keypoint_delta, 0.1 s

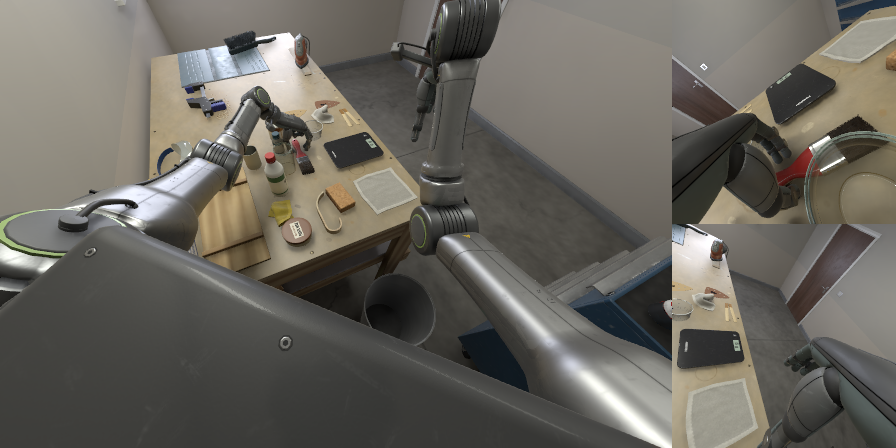R 220 347 543, 0 100 0, 37 0 93, 114, tips 18 -13 147, 25 124 148, 5 125 149, -15 125 145, -33 123 122. L -158 631 786, 0 100 0, -91 0 -42, 41, tips 18 -26 148, 28 -85 149, 8 -86 149, -12 -48 79, -25 -46 71. Camera 652, 0 84 54, 100 0 0

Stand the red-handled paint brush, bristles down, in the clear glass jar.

R500500500500500500500500500 L499507499497500499505500503t500500501m500500500r500500500l501500500
